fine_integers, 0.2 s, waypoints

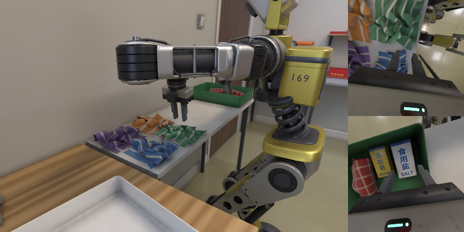R 372 -459 71, -30 -1 -95, -3 100 0, 62. L 292 184 122, 0 -17 -98, -100 1 0, 31. Base. Camera -150 805 413, 57 -75 -35, -79 -61 1
37230,-45910,7133,401,-28365,88,6177,29194,18399,12209,21197,-21379,1831,3132,0,0,0

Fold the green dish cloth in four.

37645,-45358,9742,-350,-28626,8,6177,29189,18399,12217,21197,-21380,1834,3132,4,-2,0
